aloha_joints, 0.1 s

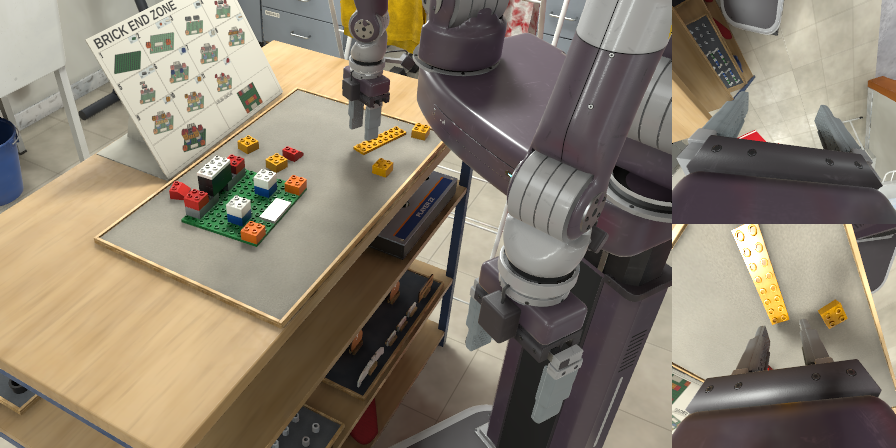R joints 96 43 39 99 -49 -1 -52, 34 -483 68, 2 1 -100, -8 100 1, 43. L joints 17 6 31 122 0 21 -17, 316 265 259, 0 0 -100, 0 100 0, 94. Torso joints 897. Base. Camera 713 592 832, -39 -68 -62, -87 49 1
[0.292, 0.107, 0.548, 2.131, 0.004, 0.358, -0.296, 1.00, 1.674, 0.758, 0.679, 1.735, -0.851, -0.025, -0.900, 0.46, 0.897, 0.000, 0.000, 0.000]

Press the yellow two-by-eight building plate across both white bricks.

[0.291, 0.107, 0.548, 2.131, 0.000, 0.357, -0.292, 1.00, 1.787, 0.887, 0.533, 1.736, -0.958, -0.005, -1.004, 0.46, 0.897, 0.000, 0.000, 0.000]
